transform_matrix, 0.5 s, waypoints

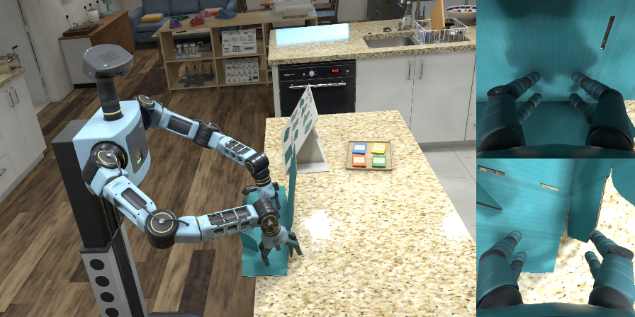R 596 -214 957, 18 30 -94, 96 17 23, 96, tips 19 -56 132, 19 55 132, -19 55 132, -19 -56 132. L 564 56 937, 20 -1 -98, 2 100 0, 44, tips 19 30 131, 19 -30 131, -19 -30 131, -19 30 131. Base. Camera 649 -1441 1969, -12 88 -46, 99 8 -10
right matrix: -0.229 0.957 0.177 0.596 0.940 0.171 0.295 -0.214 0.252 0.234 -0.939 0.957; gripper: 0.096; thumb: 0.019 -0.056 0.132; index: 0.019 0.055 0.132; middle: -0.019 0.055 0.132; ring: -0.019 -0.056 0.132
left matrix: -0.979 0.024 0.203 0.564 0.023 1.000 -0.008 0.056 -0.203 -0.003 -0.979 0.937; gripper: 0.044; thumb: 0.019 0.030 0.131; index: 0.019 -0.030 0.131; middle: -0.019 -0.030 0.131; ring: -0.019 0.030 0.131
base: 0.000 0.000 0.000

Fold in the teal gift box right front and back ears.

right matrix: -0.215 0.976 0.015 0.567 0.948 0.205 0.245 -0.213 0.236 0.067 -0.969 0.947; thumb: 0.019 -0.053 0.132; index: 0.019 0.053 0.132; middle: -0.019 0.052 0.132; ring: -0.019 -0.051 0.132
left matrix: -0.977 0.020 0.211 0.565 0.019 1.000 -0.004 0.057 -0.211 0.000 -0.978 0.925; gripper: 0.049; thumb: 0.020 0.031 0.131; index: 0.019 -0.035 0.132
